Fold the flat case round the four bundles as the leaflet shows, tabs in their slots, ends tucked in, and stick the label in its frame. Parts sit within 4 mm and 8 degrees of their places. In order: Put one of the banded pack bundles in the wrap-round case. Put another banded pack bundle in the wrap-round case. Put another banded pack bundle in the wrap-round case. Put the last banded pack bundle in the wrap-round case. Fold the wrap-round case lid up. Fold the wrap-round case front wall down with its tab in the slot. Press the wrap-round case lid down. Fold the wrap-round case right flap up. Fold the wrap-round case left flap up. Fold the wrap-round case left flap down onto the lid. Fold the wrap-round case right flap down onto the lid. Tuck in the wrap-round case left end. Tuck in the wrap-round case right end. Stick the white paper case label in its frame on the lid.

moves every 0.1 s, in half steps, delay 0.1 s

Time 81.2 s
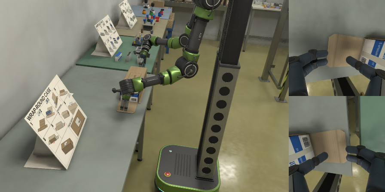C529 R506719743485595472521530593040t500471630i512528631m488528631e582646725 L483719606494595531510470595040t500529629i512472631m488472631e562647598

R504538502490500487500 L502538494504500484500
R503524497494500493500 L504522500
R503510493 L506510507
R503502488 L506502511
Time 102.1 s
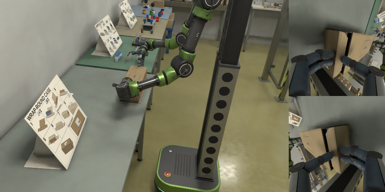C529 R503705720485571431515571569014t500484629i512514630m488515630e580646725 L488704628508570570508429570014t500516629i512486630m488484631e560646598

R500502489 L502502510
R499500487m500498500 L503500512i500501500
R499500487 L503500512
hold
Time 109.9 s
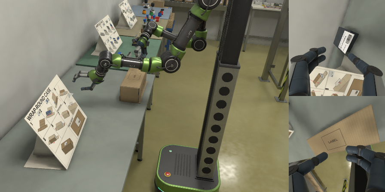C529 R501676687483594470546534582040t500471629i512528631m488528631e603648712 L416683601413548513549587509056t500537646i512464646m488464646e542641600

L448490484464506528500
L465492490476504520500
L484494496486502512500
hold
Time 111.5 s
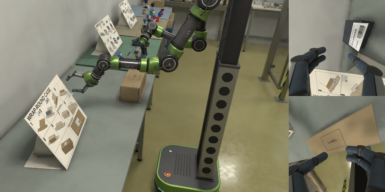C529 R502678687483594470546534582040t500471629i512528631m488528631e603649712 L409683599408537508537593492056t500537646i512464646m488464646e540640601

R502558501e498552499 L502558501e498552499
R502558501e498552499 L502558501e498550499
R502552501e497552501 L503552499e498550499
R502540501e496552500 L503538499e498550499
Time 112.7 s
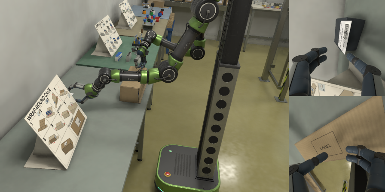C529 R501691688483594470546534582040t500471629i512528631m488528631e603664712 L408700599405528509528596494048t500533646i512468646m488468646e541656601

L496548500510500543500t500495500i500505500m500505500
L494546499509500541500t500495500i500505500m500505500
L486532498505498528500t500494500i500505500m500505500
L478516500502498516500t500495500i500505500m500505500
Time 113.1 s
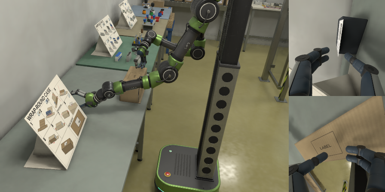C529 R501691688483594470546534582040t500471629i512528631m488528631e603664712 L406708599401504510504600500037t500527646i512474646m488473646e542656601

L471504501t500495500i500505500m500504500
L471500503t500494500i500505500m500504500
L480498502t500495500i500505500m500504500
L490498502t500494500i500505500m500504500
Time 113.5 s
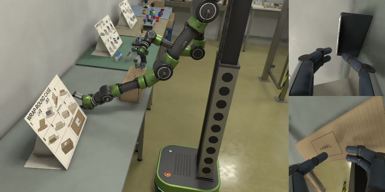C529 R501692688483594470546534582040t500471629i512528631m488528631e603664712 L401709599400500510500600500023t500520646i512480646m488479646e533652600

Lt500494500i500505500m500504500
Lt500494500i500505500m500504500
Lt500494500i500505500m500504500
Lt500494500i500505500m500504500
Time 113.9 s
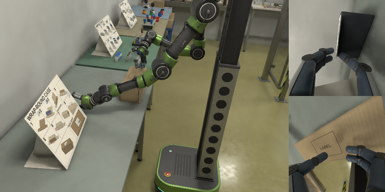C529 R501691688483594470546534582040t500471629i512528631m488528631e603664712 L400709599400500510500600500012t500513646i512485647m488483646e532652600

Lt500494500i500505500m500504500
Lt500494500i500505500m500504500
Lt500496500i500505500m500504500
Li500505500m500505500
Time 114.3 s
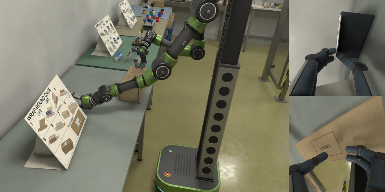C529 R501692688483594470546534582040t500471629i512528631m488528631e603664712 L400709599400500510500600500000t500506646i512491647m488488646e532651600

Li500500499m500505500
Li500500499m500505500
L502492501t500496498i500504498m500501499
L502484501t500492496i500508498m500503498
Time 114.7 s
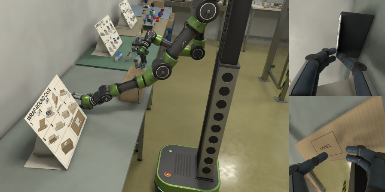C529 R501692688483594470546534582040t500471629i512528631m488528631e603664712 L400709599400500510500600500000t500506646i512491647m488491647e532652600

L502480501t500488495i500510497m500506497
L503480499t500488494m500509496
hold
L503492499t500487494i500506497
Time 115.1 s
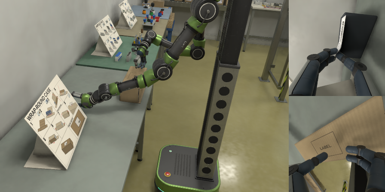C529 R501692688483594470546534582040t500471629i512528631m488528631e603664712 L400707599400501510501600500000t500506646i512494646m488490647e534653600

L503496499
L503498499
L504500500t500489494i500507497
L503502499
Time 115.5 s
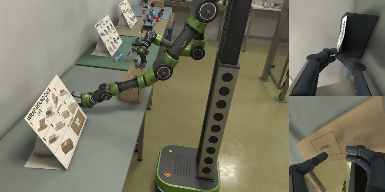C529 R501691688483594470546534582040t500471629i512528631m488528631e603664712 L400707599400500510500600500000t500505645i512493647m488491646e534652600

L503498499
L503490499
L504482500
L504478500
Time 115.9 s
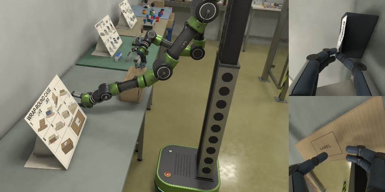C529 R501692688483594470546534582040t500471629i512528631m488528631e603664712 L400706599400500510500600500000t500505645i512493647m488491646e535653600

hold
hold
L502496501
hold
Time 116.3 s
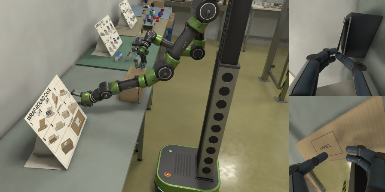C529 R501692688483594470546534582040t500471629i512528631m488528631e603664712 L400704599400500510500600500000t500505645i512493647m488491646e536653600

hold
hold
hold
hold
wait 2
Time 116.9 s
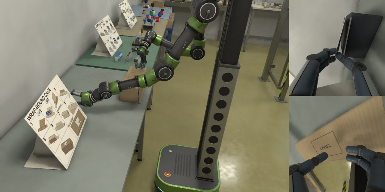C529 R501691688483594470546534582040t500471629i512528631m488528631e603664712 L400704599400500510500600500000t500505645i512493647m488491646e536653600

R503496499 L502494501
R503482499e497484501 L502480501e497484501
R503464499e497466501 L504464502e497466501
R502446501e496452500 L504444502e500452500
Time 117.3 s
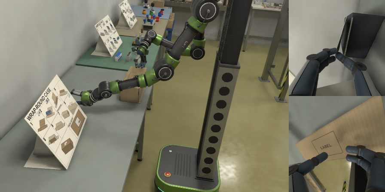C529 R501690687483594470546534582040t500471629i512528631m488528631e603663712 L400703599400500510500600500000t500505645i512493647m488491646e536653600

R504436502e496448500 L504434502e502448501
R504438502e496448500 L502436501t500490495m500509496e500448500
R502444501e496448500 L502442501e497448501
R502448501e496448500 L502446501e496446500
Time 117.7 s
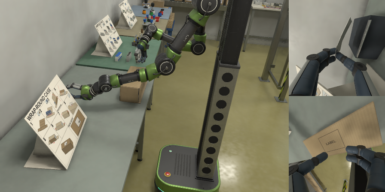C529 R501679688483594470546534582040t500471629i512528631m488528631e603653712 L400691599400500510500600500000t500505645i512493647m488491646e537643600

R502454501e498448499 L502452501e494444499
R502464501e500452500 L502464501e489446500
hold
hold
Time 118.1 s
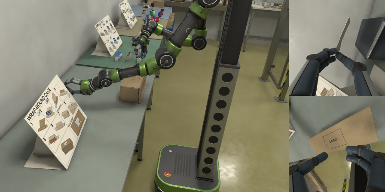C529 R501672688483594470546534582040t500471629i512528631m488528631e603646712 L400685599400500510500600500000t500505645i512493647m488491646e536636600

hold
hold
R502524501 L518462510501500498500
R503550499 L536434522500500496500
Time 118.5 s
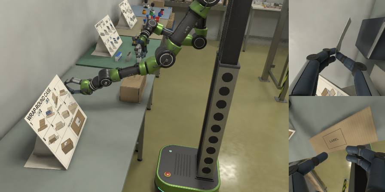C529 R501673688483594470546534582040t500471629i512528631m488528631e603645712 L401684600400500510500600500000t500505645i512493647m488491646e537635601

R504570500 L567434541499500493500
R506570501 L591458558498498490500
R506548502 L607484569498500490500
R502524501 L610496573497500488500
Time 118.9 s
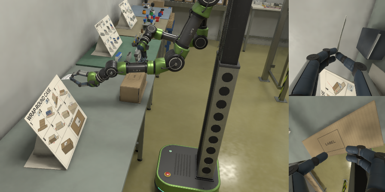C529 R502684687483594470546534582040t500471629i512528631m488528631e605644712 L411676607401505509505600499000t500505645i512493647m488491646e549640603

L612502574497500488500
L610502573497500488500
L613504572498500488500
R502498501 L613504572498500488500
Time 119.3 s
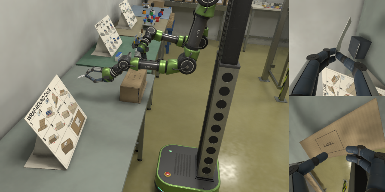C529 R501685687483594470546534582040t500471629i512528631m488528631e605644712 L433677621401514509514599497000t500505645i512493647m488491646e571644605

L613504572498500488500
L611504571497500488500
L611504571497500488500
L610504573497500488500
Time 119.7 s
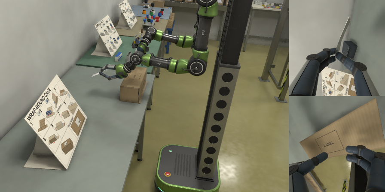C529 R502685688483594470546534582040t500471629i512528631m488528631e605644712 L450678632403521508521598496000t500505645i512493647m488491646e581645603

L610504573498502488500
L610504573498502488500
L611504571498502488500
L612504574497500486500
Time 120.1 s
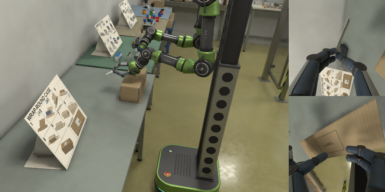C529 R501685688483594470546534582040t500471629i512528631m488528631e605644712 L468679645404528508528596495000t500505645i512493647m488491646e590644598

L612504574497500486500
L610504573497500486500
L610506573497502486500
L606508569497502486500
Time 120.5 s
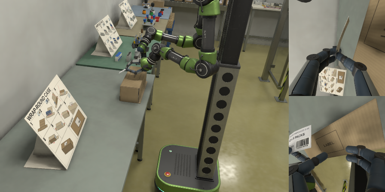C529 R501685688483594470546534582040t500471629i512528631m488528631e605644712 L490680659407537507537593493000t500505645i512493647m488491646e591643590

L575524549497502477500
L540540528493500465500
L515546511492500457500
L505542504491500455500
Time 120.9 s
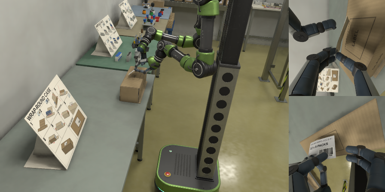C529 R501685688483594470546534582040t500471629i512528631m488528631e605644712 L499686665415552506552585490000t500505645i512493647m488491646e587644593

L504538502493500456500
L504534502494500458500
L504522500495500472500
hold
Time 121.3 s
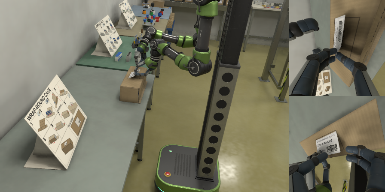C529 R501685688483594470546534582040t500471629i512528631m488528631e605644712 L500692665429570503569571487000t500505645i512493647m488491646e583644598

hold
hold
hold
hold
hold
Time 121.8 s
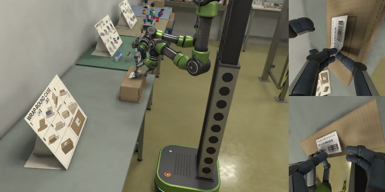C529 R501685688483594470546534582040t500471629i512528631m488528631e605644712 L500692665431573503572568486000t500505645i512493647m488491646e582645600

L501500498
hold
L501500498
hold
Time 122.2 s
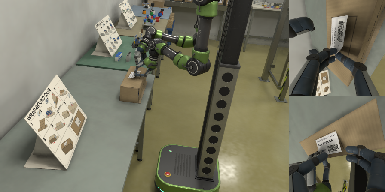C529 R501685688483594470546534582040t500471629i512528631m488528631e605644712 L500693665431573503572568486000t500505645i512493647m488491646e582645600

hold
R486510477
R471520455 L500500500501500498500
R459528439 L500502500500500496500
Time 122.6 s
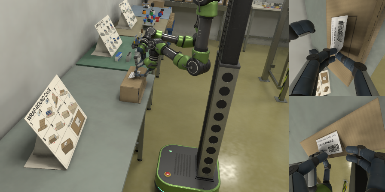C529 R500686686483594470546534582040t500471629i512528631m488528631e604644712 L500693665431573503572568486000t500505645i512493647m488491646e582645600

R456530434 L498502499499500491500t500491496i500509496m500509496
R455530433500500500500 L500504500498500488500
R459530437 L500506500498500484500
R472532453 L501506498496500483500
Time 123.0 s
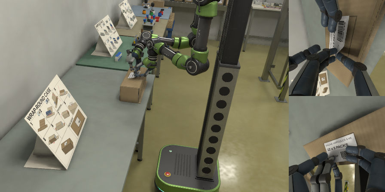C529 R491692673484594471546534582040t500471629i512528631m488528631e595645712 L500694665436577502576563486000t500505645i512493647m488491646e580645603

R486534470 L500506500498500484500
R497532486 L500504500498500488500
R501526494
R503516497
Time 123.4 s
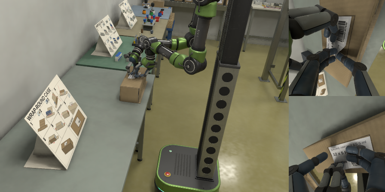C529 R489698670484594470546534582040t500471629i512528631m488527630e592644712 L499695665442582501581557485000t500505645i512493647m488491646e578645605

R502510501 L503498499
R502508512m500501501
R501508524
R499506532
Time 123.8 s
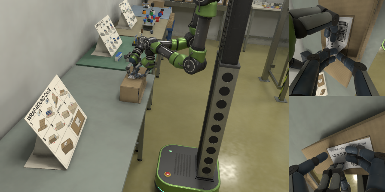C529 R489698670484594471546533582038t500471629i512526630m488526630e592644712 L500695665443582501581557485000t500505646i512493647m488491646e578645605

R500506535i500502501m500504502
R502506525i500503501
Rm500505502
Ri500504501m500505502
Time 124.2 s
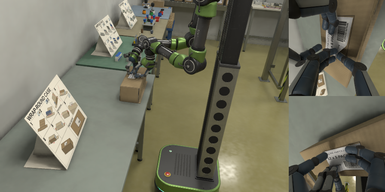C529 R488698675484594471546533582038t500471629i512526630m488526630e592644712 L500695665443582501581557485000t500505646i512493647m488492646e578645605

hold
Rm500506502
hold
Ri500504501m500507502 Lt500495498i500504499m500504499
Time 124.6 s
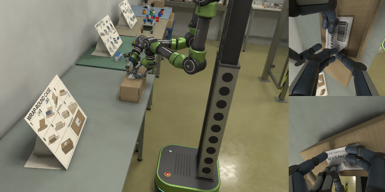C529 R488698675484594471546533582038t500471629i512527630m488526630e592644712 L500695665443582501581557485000t500505646i512493647m488492646e578645605

R506510502i500504502 L503494499t500501500i500501500m500501500
Ri500504502 Lt500502500i500498500m500499500
Rm500507503 L503492499t500502500i500497500m500497500
Ri500505502 Lt500503499i500495500m500495500
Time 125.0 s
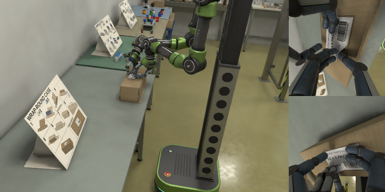C529 R488698675483594471546533582039t500471629i512527630m488526630e592644712 L500695665442582501581557485000t500508646i512493647m488491646e578645605

Rm500508503 L501492498t500509499i500492500m500491500
L503494499t500509499i500494500m500494501
Rm500509503 Lt500507499m500498501
L508496497t500504499
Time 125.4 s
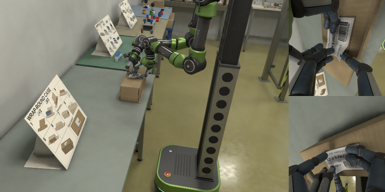C529 R488698675484594471546533582039t500471629i512527630m488526630e592644712 L499694665442582501581557485016t500517646i512485647m488483647e577645606

Ri500506502 L511498494t500503499
Ri500506503 L514498493
Rm500510503 L517498490t500501499
L523498486
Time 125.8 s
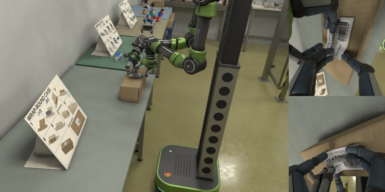C529 R488698675484594471546533582039t500471629i512527630m488527630e592644712 L500694665442581502580558485017t500519645i512485647m488484647e578645605

Ri500506503 L529498482t500500499
L535496478t500499500
Rm500509504 L538492477
R504504502i500506503 L537488470499502506500t500499501
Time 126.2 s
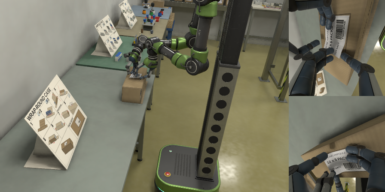C529 R489698676483594471546533582040t500471629i512528631m488528630e592644712 L505693662442582501581557485016t500518645i512485647m488484647e582645601

R504492502 L534484460503500519500t500499501
R509478493m500508503 L534482449505500528500
R518468473i500504501m500506502 L537478444507500535500
R521466466i500499499m500501500 L536474441506500537500
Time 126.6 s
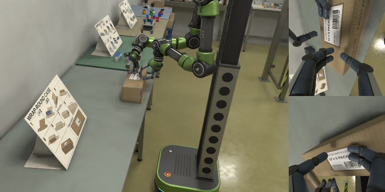C529 R489696675484594471546533582046t500471629i512533633m488535633e592645712 L510691656434575503574566486016t500517646i512485647m488484647e588644593

R516476472i500496498m500494498 L536474441506500537500
Ri500496498m500493497 L529478452506500531500
R503498497m500494498 L519488471
Ri500498499
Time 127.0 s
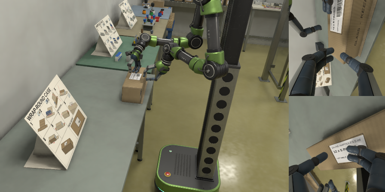C529 R492692670483594471546534582041t500471629i512529631m488529631e594645712 L515687646420559505559580489015t500517646i512485647m488485647e600638575

hold
hold
hold
L503498499
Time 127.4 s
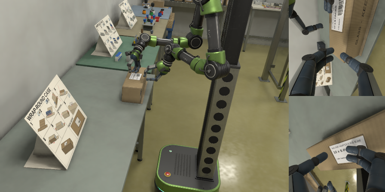C529 R491693671483594470546534582040t500471629i512528631m488528631e594645712 L515687646419559505558581489015t500517646i512485647m488485647e600637574

hold
R503498499
R503498499
R503498499 L502500501
hold
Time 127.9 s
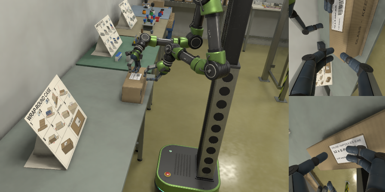C529 R491693671483594470546534582040t500471629i512528631m488528631e594645712 L515686646419559505558581489015t500517646i512485647m488485647e600637574

hold
R520508458500496500500 L501490483t500508500i500492500m500492500
R535518422500492500500 L499482467t500512500i500487500m500487500
R536526420 L496476453m500489500
R525528446 L495474450
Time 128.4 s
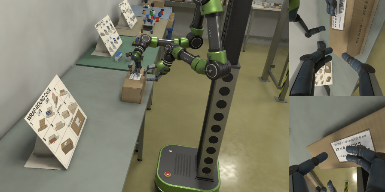C529 R495695663484594470544534583040t500471629i512528631m488528631e596645712 L515685642419559505558581489033t500526646i512476647m488476647e604636573

R512524477 L496474448
R505518493 L495474450
R501510498 L495474450
R501502503 L495476455
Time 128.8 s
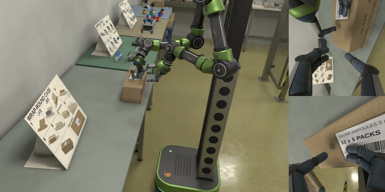C529 R497698658484594470543534584040t500471629i512528630m488527630e596645712 L514680633419559506558581489040t500529646i512472647m488472647e612633574

R503476512 L499482467
R508450527i500501501 L498490484
R515436556
R523440584
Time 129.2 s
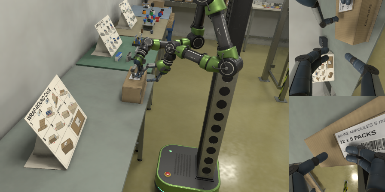C529 R497693661484594470543534584040t500471629i512528631m488528631e598645713 L513678628419559506558581489040t500529646i512472647m488472647e617632575

R529448601
R529450606
R530452608
R529456601
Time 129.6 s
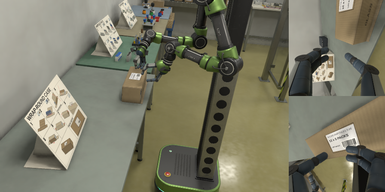C529 R501684678484594469543535583040t500471629i512528631m488528631e604644713 L513678628419559505558581489040t500529646i512472647m488472647e617632575

R520470571
R510484537
hold
hold
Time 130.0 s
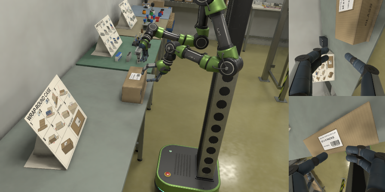C529 R504679689484594469543535583040t500471629i512528631m488528631e606644712 L513678628419559505558581489040t500529646i512472647m488472647e617632575

hold
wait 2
R499500502
hold
hold
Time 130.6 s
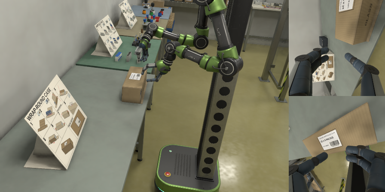C529 R504679689485594470543534584040t500471629i512528631m488528631e606644712 L513678628419559505558581489040t500529646i512472647m488472647e617632575

hold
hold
hold
hold
